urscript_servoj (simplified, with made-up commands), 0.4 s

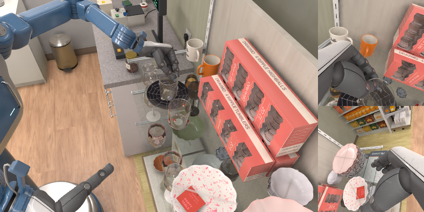R joints 47 65 -21 138 -125 92 -37, 662 -301 286, 64 62 -45, 47 -79 -40, 136, tips 21 -15 175, 30 148 177, 6 149 178, -18 150 173, -40 147 146. L joints 59 73 -61 124 37 -65 128, 760 361 106, 54 -49 -69, -61 -79 9, 0, tips 22 -53 176, 29 -71 178, 6 -75 178, -18 -70 173, -39 -73 155. Torso joints 590. Camera 777 -517 874, -7 66 -75, 100 9 -1
right: servoj([0.8283, 1.1279, -0.3603, 2.4135, -2.1903, 1.6001, -0.6390])
right: rq_move(0)
right: set_thumb([0.021, -0.015, 0.175])
right: set_index([0.030, 0.148, 0.177])
right: set_middle([0.006, 0.149, 0.178])
right: set_ring([-0.018, 0.150, 0.173])
right: set_little([-0.040, 0.147, 0.146])
left: servoj([1.0311, 1.2683, -1.0588, 2.1622, 0.6410, -1.1423, 2.2337])
left: rq_move(255)
left: set_thumb([0.022, -0.053, 0.176])
left: set_index([0.029, -0.071, 0.178])
left: set_middle([0.006, -0.075, 0.178])
left: set_ring([-0.018, -0.070, 0.173])
left: set_little([-0.039, -0.073, 0.155])
set_torso([0.590])

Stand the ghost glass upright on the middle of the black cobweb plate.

left: servoj([1.0229, 1.2692, -1.0562, 2.1463, 0.6868, -1.1254, 2.2297])
left: set_thumb([0.026, -0.079, 0.166])
left: set_index([0.028, -0.058, 0.172])
left: set_middle([0.007, -0.066, 0.174])
left: set_ring([-0.018, -0.071, 0.173])
